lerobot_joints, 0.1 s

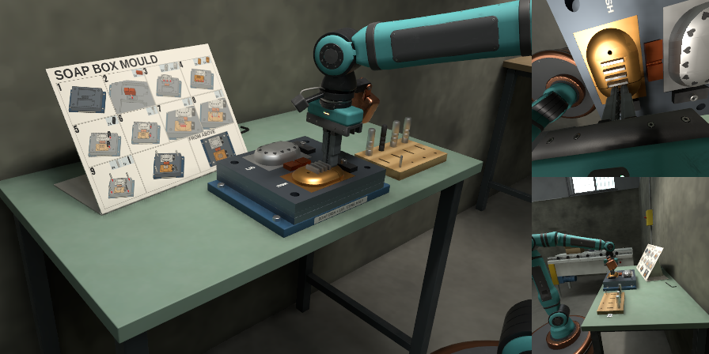R joints -14 -12 117 0 75 109, 512 111 913, 0 0 -100, 100 -10 0, 5. Camera -72 929 1332, 62 -66 -42, -72 -69 3
{"j1.pos": -13.9, "j2.pos": -12.0, "j3.pos": 116.5, "j4.pos": -0.2, "j5.pos": 75.3, "j6.pos": 109.5, "grip.pos": 4}

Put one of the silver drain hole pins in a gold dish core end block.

{"j1.pos": -14.1, "j2.pos": -12.1, "j3.pos": 116.7, "j4.pos": -0.7, "j5.pos": 75.1, "j6.pos": 109.8, "grip.pos": 18}
